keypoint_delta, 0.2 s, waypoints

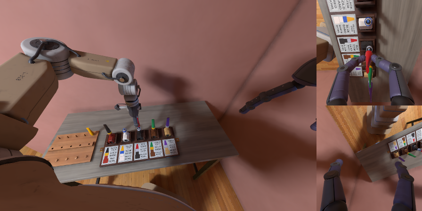R 295 202 161, 0 100 0, -94 0 34, 126, tips 0 -74 146, 0 74 147. L -120 488 355, 0 100 -1, -14 1 99, 10, tips 0 12 146, 0 -15 146. Base. Head 20 45. Camera 650, 0 71 70, 100 0 0

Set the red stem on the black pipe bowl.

R500500501501500498501501498i500500500 L499507500499501493497501513t500490496i500515494 B500500500
